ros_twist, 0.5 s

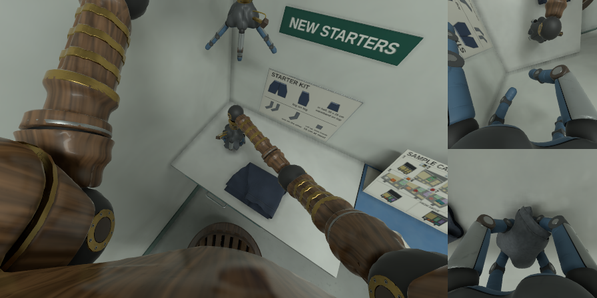R 700 57 841, 0 0 -100, 100 -8 0, 40, tips 0 -30 178, 30 1 178, 0 30 178, -29 0 178. L 859 72 1339, 0 0 -100, -100 -7 0, 46, tips 0 32 179, 146 0 157, 0 -33 179, -146 0 158. Base. Head 10 58. Camera 108 13 1735, 52 9 -85, 18 -98 0

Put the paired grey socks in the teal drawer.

right_twist: {linear: {x: -0.001, y: 0.000, z: 0.061}, angular: {x: 0.00, y: 0.00, z: 0.00}}
right_gripper: {position: 0.040}
right_thumb: {thumb_x: 0.000, thumb_y: 0.000, thumb_z: 0.000}
right_index: {index_x: 0.000, index_y: 0.000, index_z: 0.000}
right_middle: {middle_x: 0.000, middle_y: 0.000, middle_z: 0.000}
right_ring: {ring_x: 0.000, ring_y: 0.000, ring_z: 0.000}
left_twist: {linear: {x: 0.000, y: 0.000, z: 0.000}, angular: {x: 0.00, y: 0.00, z: 0.00}}
left_gripper: {position: 0.046}
left_thumb: {thumb_x: 0.000, thumb_y: 0.000, thumb_z: 0.000}
left_index: {index_x: 0.000, index_y: 0.000, index_z: 0.000}
left_middle: {middle_x: 0.000, middle_y: 0.000, middle_z: 0.000}
left_ring: {ring_x: 0.000, ring_y: 0.000, ring_z: 0.000}
cmd_vel: {linear: {x: 0.000, y: 0.000}, angular: {z: 0.000}}
head: {pan: 0.00, tilt: 0.00}
